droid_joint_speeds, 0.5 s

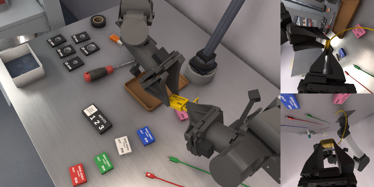R joints 53 0 120 8 48 -27, 227 82 135, -18 87 -46, -98 -20 0, 34. L joints 0 -28 144 42 23 25, 212 135 153, 14 -92 -37, -9 36 -93, 7. Camera 524 315 656, -38 -45 -81, -80 59 4

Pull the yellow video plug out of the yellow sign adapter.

[0.00, 0.00, 0.00, 0.00, 0.00, 0.00, 0.68, 0.00, -0.06, 0.02, -0.08, 0.03, 0.11, 0.76]
